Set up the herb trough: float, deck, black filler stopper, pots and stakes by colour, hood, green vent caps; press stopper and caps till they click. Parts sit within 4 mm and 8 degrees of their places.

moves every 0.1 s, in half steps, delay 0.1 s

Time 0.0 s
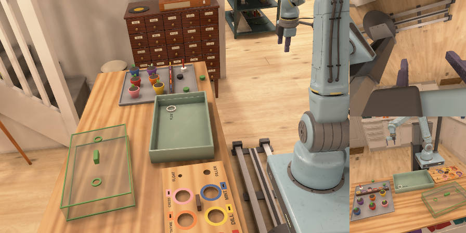C534 R590627527500600500498500600072e588545451

hold
B500498500
B500492500
B500483500
B500475500
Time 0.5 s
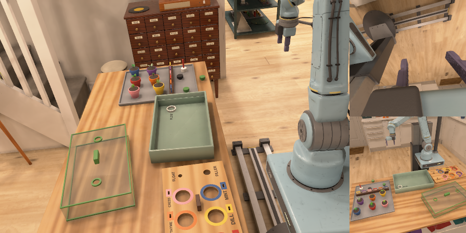C534 R590626530500600500498500600072e588545455

B500468500
B500461499
B500455499
B500449499
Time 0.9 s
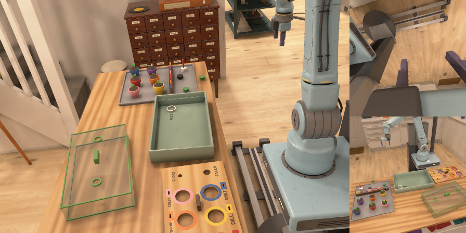C534 R590627544500600500498500600072e588545466

B500443500
B500438500
B500436499
B500434499
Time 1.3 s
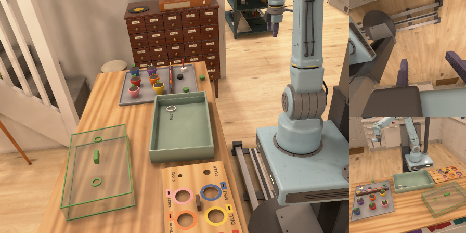C534 R589627573500600500498500600072e587545498

B500433499
B500434500
B501435500
B501436499
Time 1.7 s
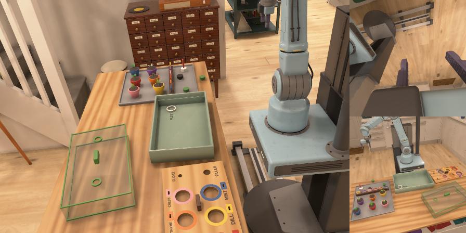C534 R589626599500600500499500600072e587545521

B500437499
B500441499
B500446500
B500452500
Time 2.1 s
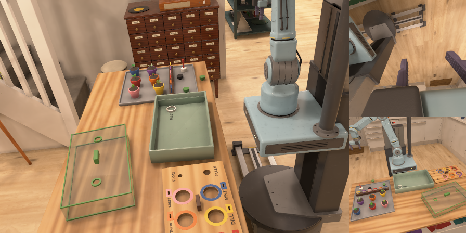C534 R588627630500600500499500600072e586545554

B501459499
B501465499
B500472500
B500480500
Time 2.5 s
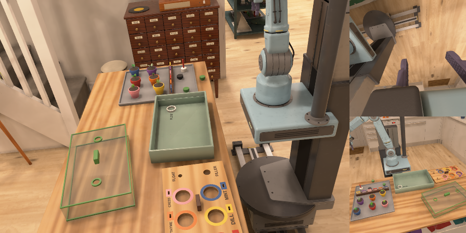C534 R588627644500600500499500600072e586545567

B500488500
hold
hold
hold
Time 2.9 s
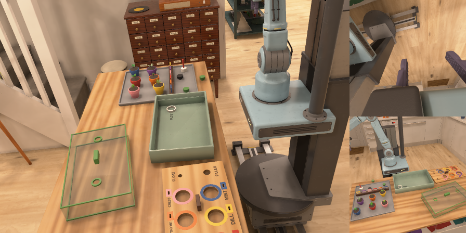C534 R588626648500600500499500600072e586545573

hold
R496502499500500500460
R475510494500500500460
R451520489500500500460
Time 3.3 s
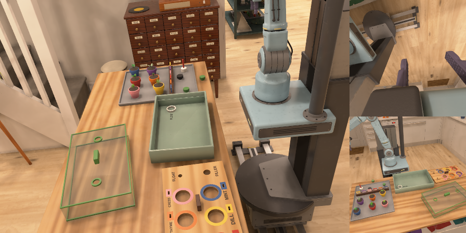C534 R587627648500600500499500600068e585545573

R428530482500500500460
R413536478
R407538476
R403540477
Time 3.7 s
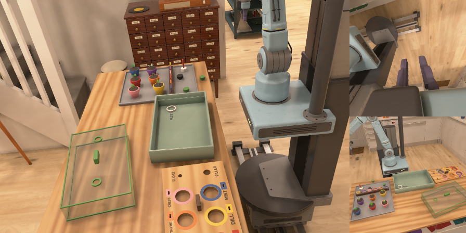C534 R570634644500600500499500600022e582545573

R404538477
R405538475
R403538475
R404540477
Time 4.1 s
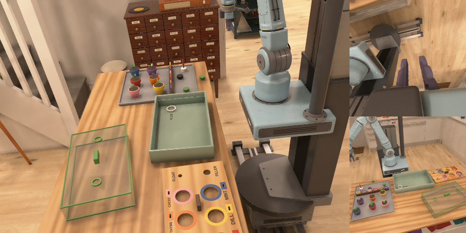C534 R546644638500600500499500600022e574547577

R406540478
R404540477
R403538475
R405538475e453522530
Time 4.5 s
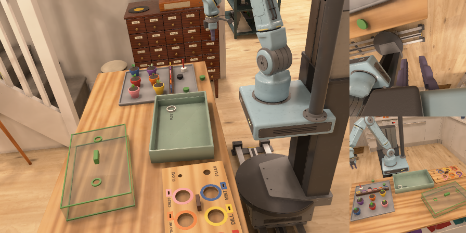C534 R528651634500600500499500600022e567549581

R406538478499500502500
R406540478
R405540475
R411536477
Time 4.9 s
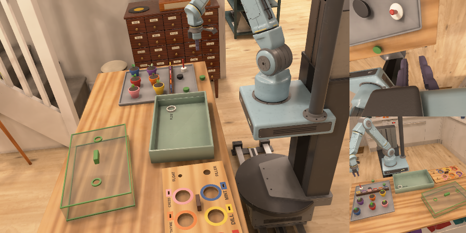C534 R507660628500600500499500600022e555555588

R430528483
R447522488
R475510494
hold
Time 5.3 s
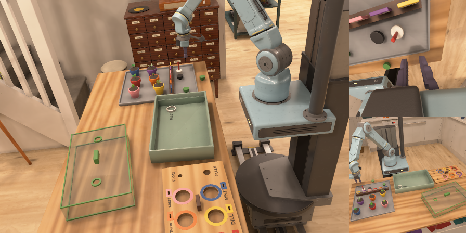C534 R493666625500600500499500600022e544561590

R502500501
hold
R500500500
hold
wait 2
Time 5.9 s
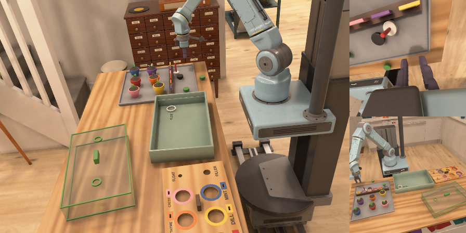C534 R493666625499600500499500600022e543561590

R479498479
R458496460
R451496454
R460498461501498498500
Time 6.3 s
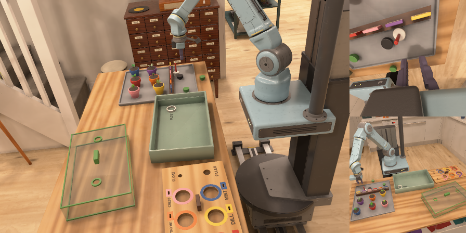C534 R486665618499600500499500600022e539562587

R478500477
R492500493500500500500
hold
R500500500
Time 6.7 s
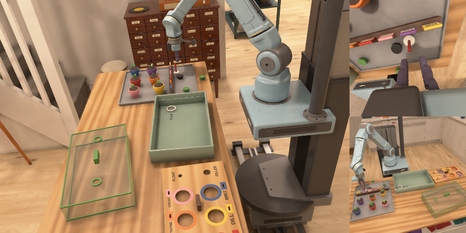C534 R483665615500600500498500600022e537562586

hold
hold
R485512500
R475522501
R479528500
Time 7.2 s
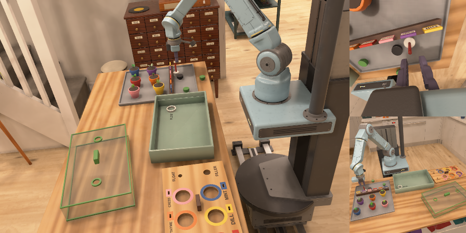C534 R480667615500600500498500600022e535564587

R494528500
R499524504
R501522504
hold
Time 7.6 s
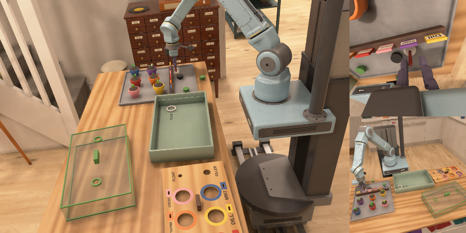C534 R479673616500600500498500600022e532566588

hold
R500500500
R500500500500500500484
hold
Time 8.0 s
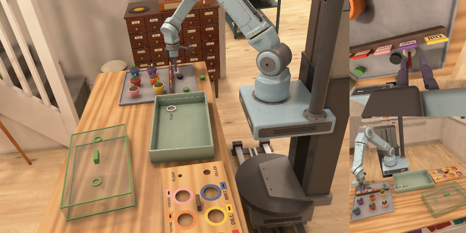C534 R479673616500600500498500600022e532567589

hold
hold
hold
hold
R500500500500500500497
